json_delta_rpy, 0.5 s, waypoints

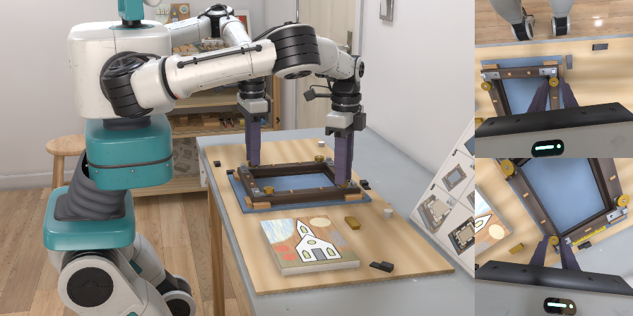R 528 -136 850, 0 0 -100, 68 74 0, 30. L 357 57 849, 0 0 -100, -3 100 0, 30. Base. Camera 18 -1316 1350, 20 92 -33, 98 -22 -3

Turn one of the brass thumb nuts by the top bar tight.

{"right": {"position": {"x": -2.0, "y": -1.2, "z": 0.2}, "rotation": {"roll": 0.0, "pitch": 0.1, "yaw": 57.6}}, "left": {"position": {"x": 3.9, "y": 5.4, "z": -0.2}, "rotation": {"roll": 0.0, "pitch": 0.4, "yaw": 47.3}}, "base": {"forward": -0.2, "left": 0.0, "turn_left": 0.0}}
